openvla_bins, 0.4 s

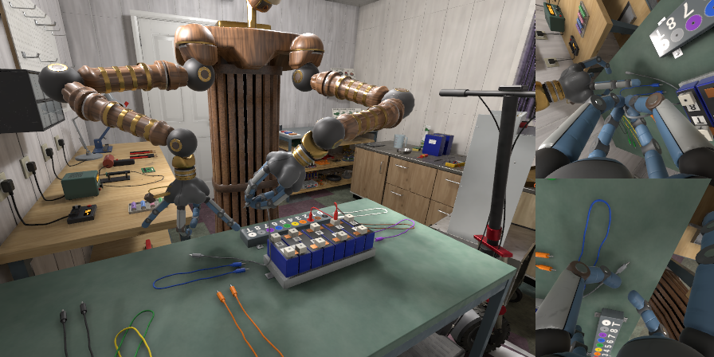R -243 166 825, -1 94 33, 5 -33 94, 24, tips 0 -22 163, 146 0 157, 0 22 163, -146 0 158. L -42 59 765, -70 62 34, 61 28 75, 6, tips 0 13 179, 12 0 179, 0 -13 179, -15 0 178. Base. Camera 529, 1 -94 -33

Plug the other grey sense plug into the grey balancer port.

130 171 143 128 132 129 31 128 128 128 128 128 128 128 128 128 128 128 128 128 128 128 128 128 128 0 128 128 128 128 128 128 128 128 128 128 128 128 128 128 128
